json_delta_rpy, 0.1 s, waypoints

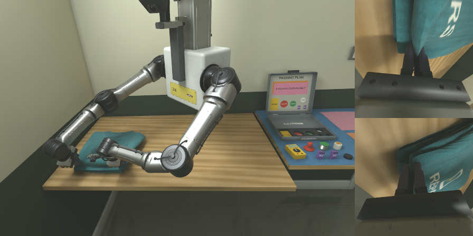R 627 -222 845, -35 -39 -85, -56 -64 53, 7. L 449 -65 846, -35 -39 -85, -56 -64 52, 6. Base. Camera 687 778 1497, -52 -72 -46, -79 60 -6

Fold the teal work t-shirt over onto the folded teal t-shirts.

{"right": {"position": {"x": 0.7, "y": 1.9, "z": 0.0}, "rotation": {"roll": 0.1, "pitch": -0.5, "yaw": 0.0}, "grip": 0.13}, "left": {"position": {"x": 1.4, "y": 1.2, "z": 0.0}, "rotation": {"roll": 0.0, "pitch": -0.2, "yaw": -0.1}, "grip": 0.10}}
